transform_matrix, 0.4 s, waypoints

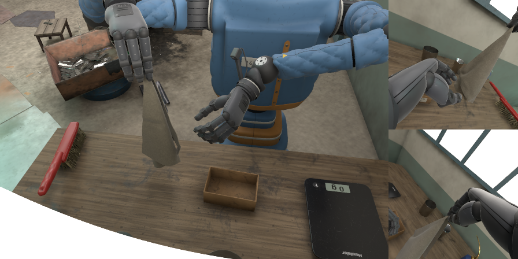R 600 -272 1164, 34 16 -93, 84 39 37, 0, tips 16 42 124, 24 52 125, 6 49 125, -13 48 121. L 536 -174 975, 18 -85 -50, -98 -20 0, 34, tips 17 -22 123, 26 -72 124, 6 -72 125, -15 -72 121. Camera 1049 -83 1478, -69 -14 -71, -17 99 -4
right matrix: -0.423 0.841 0.339 0.600 0.906 0.391 0.160 -0.272 0.002 0.375 -0.927 1.164; gripper: 0.000; thumb: 0.016 0.042 0.124; index: 0.024 0.052 0.125; middle: 0.006 0.049 0.125; ring: -0.013 0.048 0.121
left matrix: 0.099 -0.979 0.176 0.536 -0.489 -0.202 -0.849 -0.174 0.867 -0.002 -0.499 0.975; gripper: 0.034; thumb: 0.017 -0.022 0.123; index: 0.026 -0.072 0.124; middle: 0.006 -0.072 0.125; ring: -0.015 -0.072 0.121

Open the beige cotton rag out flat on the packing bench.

right matrix: -0.547 0.757 0.357 0.599 0.836 0.474 0.275 -0.275 0.039 0.449 -0.893 1.163; thumb: 0.020 0.064 0.115; index: 0.023 0.038 0.119; middle: 0.006 0.041 0.121
left matrix: 0.099 -0.979 0.176 0.536 -0.490 -0.202 -0.848 -0.174 0.866 -0.002 -0.499 0.975; index: 0.025 -0.072 0.124; middle: 0.006 -0.073 0.125
